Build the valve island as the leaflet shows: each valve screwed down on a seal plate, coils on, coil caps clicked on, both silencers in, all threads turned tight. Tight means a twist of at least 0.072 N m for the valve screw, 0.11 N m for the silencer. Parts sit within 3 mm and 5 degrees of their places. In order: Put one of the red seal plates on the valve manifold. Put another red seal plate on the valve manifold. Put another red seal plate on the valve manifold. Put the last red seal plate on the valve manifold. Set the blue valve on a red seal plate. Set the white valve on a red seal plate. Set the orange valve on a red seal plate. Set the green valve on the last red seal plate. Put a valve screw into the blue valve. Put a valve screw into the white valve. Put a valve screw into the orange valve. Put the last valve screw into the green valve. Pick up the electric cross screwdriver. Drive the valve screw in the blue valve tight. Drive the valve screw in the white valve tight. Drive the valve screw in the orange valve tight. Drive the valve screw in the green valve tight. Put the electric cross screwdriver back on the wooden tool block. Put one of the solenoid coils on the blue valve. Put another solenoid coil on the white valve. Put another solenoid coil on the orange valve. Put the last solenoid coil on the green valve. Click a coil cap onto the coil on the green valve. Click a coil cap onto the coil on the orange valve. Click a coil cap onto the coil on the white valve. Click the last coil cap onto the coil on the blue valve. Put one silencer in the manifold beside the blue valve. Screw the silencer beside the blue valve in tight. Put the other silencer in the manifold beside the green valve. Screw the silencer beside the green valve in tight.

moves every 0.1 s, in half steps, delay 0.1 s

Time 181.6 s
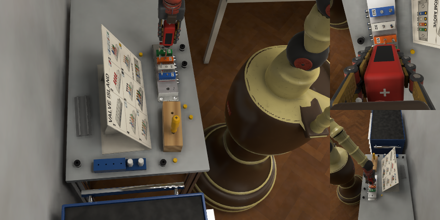C563 R527766464501600502400501498041e593621432

hold
hold
hold
hold
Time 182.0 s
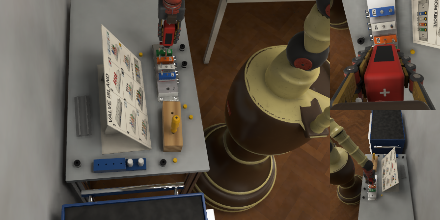C563 R527766464501600502400501498041e593621432

R503506497
hold
hold
hold
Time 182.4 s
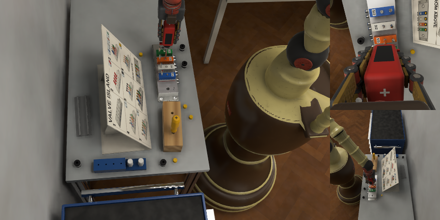C563 R527766464501600502400501498041e593621432

hold
hold
hold
hold
